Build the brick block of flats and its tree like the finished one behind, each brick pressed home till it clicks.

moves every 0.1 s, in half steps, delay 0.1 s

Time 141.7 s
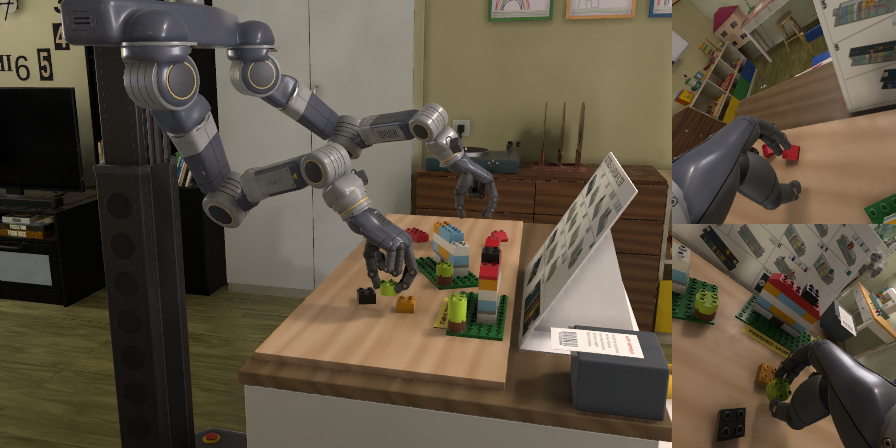C513 R531590536500600500592500461025t515525624i524565626m506566625r490540562l479539556e450563591 L586584631499600500402499480043t515482624i524424626m506424626r491460566l479461560e509545685

R569470578500510500500r500500497l500500498 L560528573e496494514
R570472576500512500500r500501497l500501498 L558528569499502497500e501492510
R568472575501512498500 L554524564499502497500
R564476570499510497500 L540518548
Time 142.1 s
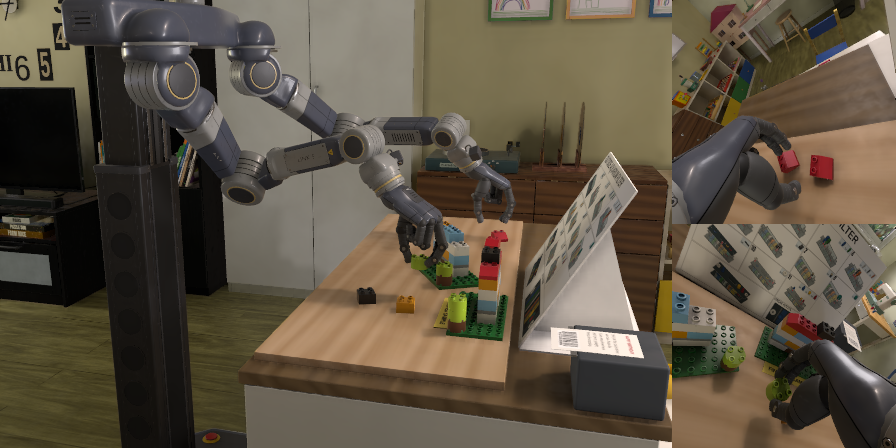C513 R546584553500600500588501453025t515525624i524565626m506566625r490541559l479540553e457554599 L599591646499600500402499482043t515482624i524424626m506424626r491460566l479461560e509543688

R557480563498508499500r500501498l500501499 L524510530
R540488545500506500500 L508504513
R521496526501504498500 L501498503
R508500510501502498500r500501499l500501499
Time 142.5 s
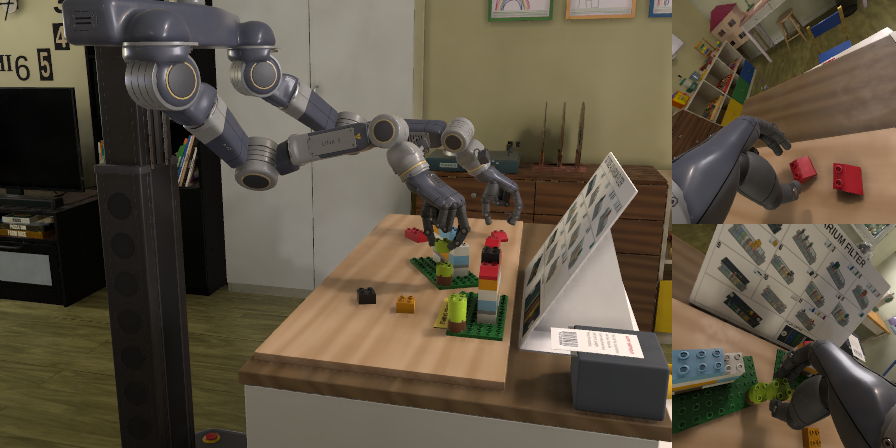C513 R556582564500600500586500449025t515525624i524565626m506566625r490541557l479541552e461549601 L603592651500600500402500483043t515482624i524424626m506424626r491460566l479461560e509543687

hold
hold
hold
R496514499505502496500
R494528498509504494500
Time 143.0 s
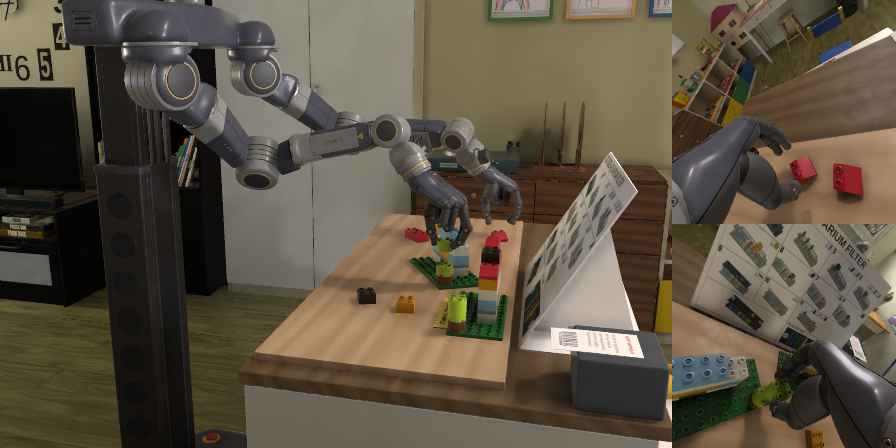C513 R557583564501600501585500448025t515525624i524565626m506566625r490542556l478542551e461549601 L603592651500600500402500483043t515482624i524424626m506424626r491460566l479461560e509542687

R495528497508502495500
R497522498
R498518499e498500499
R498514499
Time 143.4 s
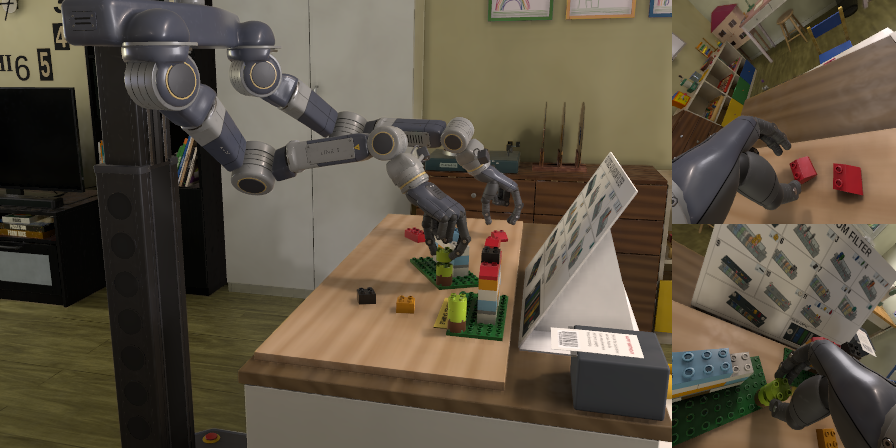C513 R556588564503600505585500447025t515525624i524565626m506566625r490542556l478542551e459551600 L603592651500600500402500483043t515482624i524424626m506424626r491460566l479461560e509542687

hold
Rt502513497i499492498r499501499
Rt502514497i499491498m500495499
Rt502515497m500494499
Rt503520495i498489497m499493498
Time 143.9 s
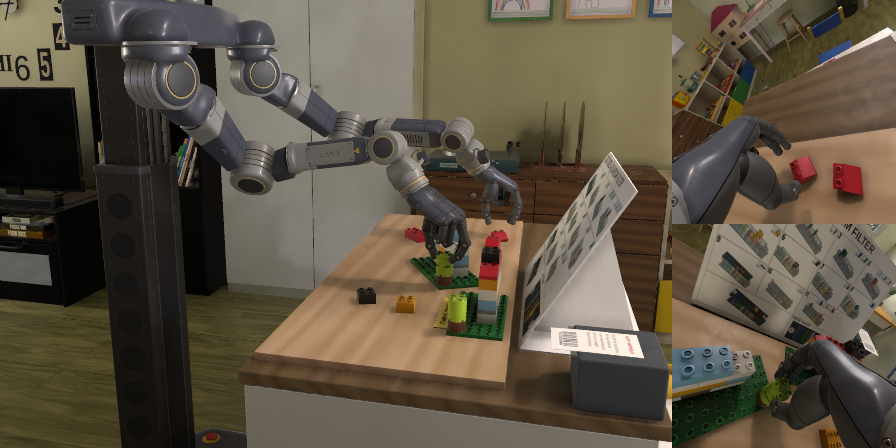C513 R556589564503600504585500447025t515525624i524564626m506565625r490543556l478542551e459551600 L603592651500600500402500483043t515482624i524424626m506424626r491460566l479461560e509542687

R497508501t504533488i497482493m499487494r500500501l500500501
R497512501t506542481i496477491m499482492
R497514498
R497516498t506542481i497477491r500500499
R497518498m500482492l501500499
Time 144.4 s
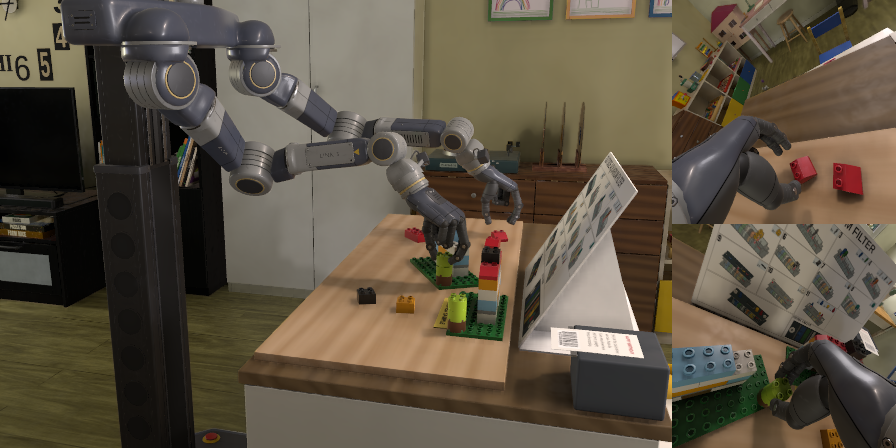C513 R556590564504600504585499447023t514526624i523564626m505564624r490543557l478542552e459552600 L603592651500600500402500483043t515482624i524424626m506424626r491460566l479461560e509542687

R498520499 L499500497
R498520499
hold
hold
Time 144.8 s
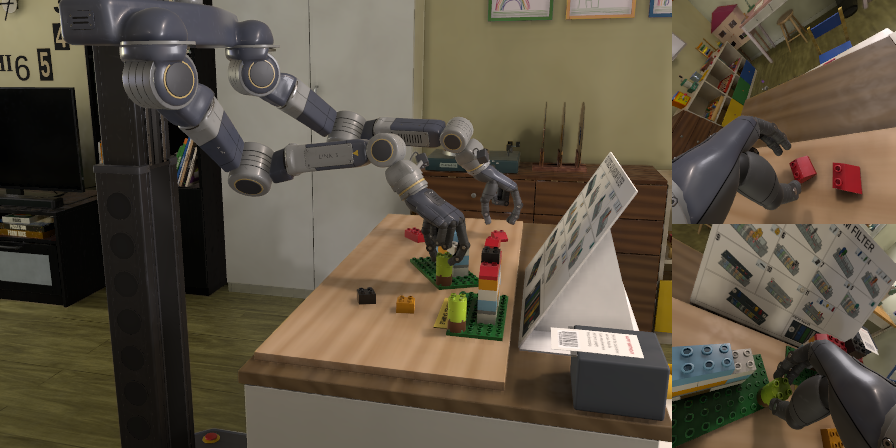C513 R556590564504600504585499447023t515526624i526563626m506564624r490543556l478542551e459552600 L603592651500600500402500483043t515482624i524424626m506424626r491460566l479461560e510542687

hold
R497512501t504533487i496483494m499486494
R497504501t501512497i498494498m500495498
R497502501t500499500i500501500m500501500
R497500501500500500500t500498500i501502500m500502500
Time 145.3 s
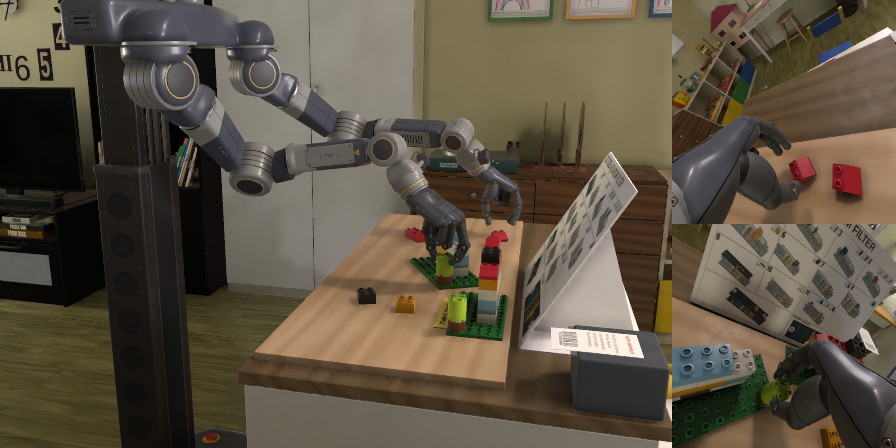C513 R556590564503600505585500447025t515524624i525564626m506565624r490543556l478542551e459552600 L603593650500600500402500483043t515482624i524424626m506424626r491460566l479461560e510542687

R497494501t500498500i501503500m500503500
R497484501t500497500i500504500m500504500
R497470498500496500500t501492500i499510500m500511501r500500503l500499504
R494464494500492500500t501494500i498509500m500508501r500499504l500499503
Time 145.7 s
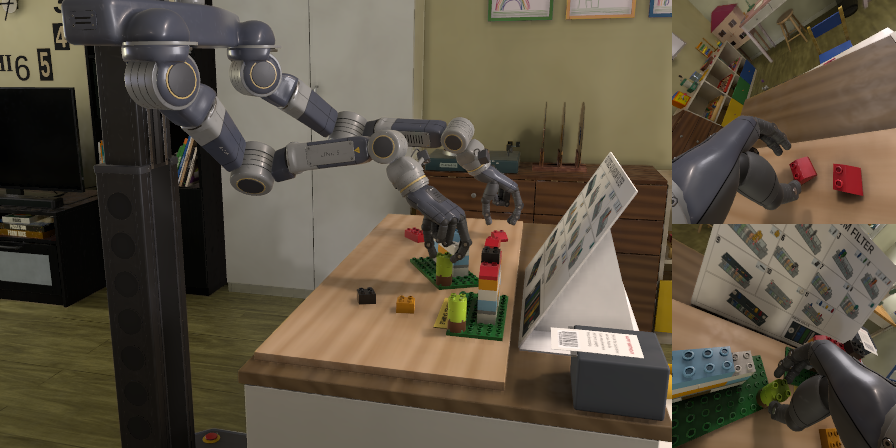C513 R556585564503600505586500449040t515518624i525573626m506574625r490542558l478541553e460551600 L603592651500600500402500483043t515482624i524424626m506424626r491460566l479461560e509542687

R490472489498484499500t500497500m500504501r500498507l501498505
R487484484498474499500i499501500l500500503
R484494480500468500500t500501500r500501503l500500503e507506490
R484500477501466498500r500500502l500500502e510506488
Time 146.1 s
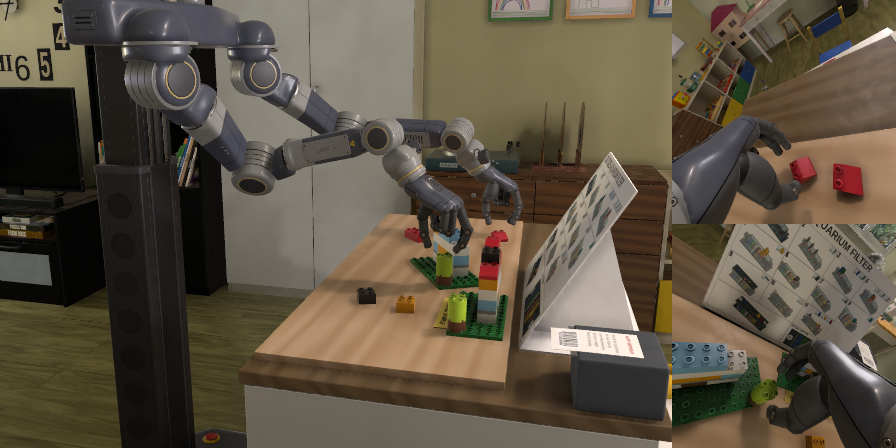C513 R554583561503600504593499464044t515517624i524576626m506576626r490541563l478540557e460551599 L603592651500600500402500483043t515482624i524424626m506424626r491460566l479461560e509542687

R485500479501464498500r500500502
R485500479500462500500l500500501
R484502477498462499500r500499501l500500501
R483504479499464497500r500499501
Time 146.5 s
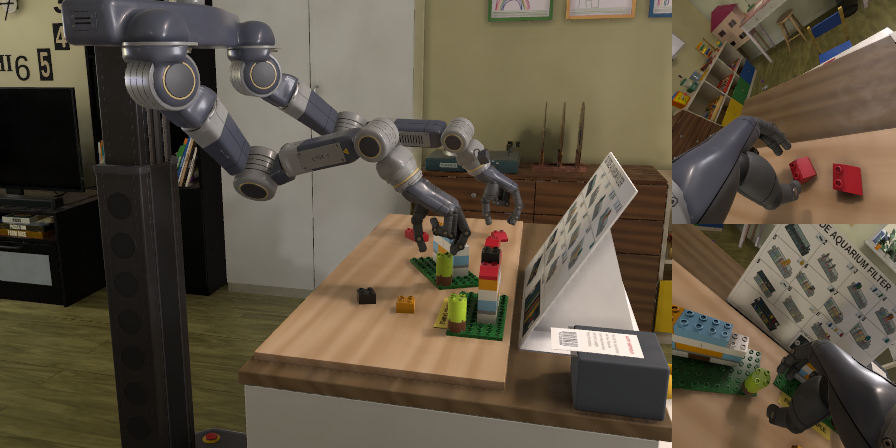C513 R551583557502600505600498491043t515518624i524576626m506576626r490541565l478540558e462554595 L603592651500600500402500483043t515482624i524424626m506424626r491460566l479461560e509542687

R483504479501464498500
R483504479500464500500
R485506479498464499500l501499501
R485508479498464499500e523500472
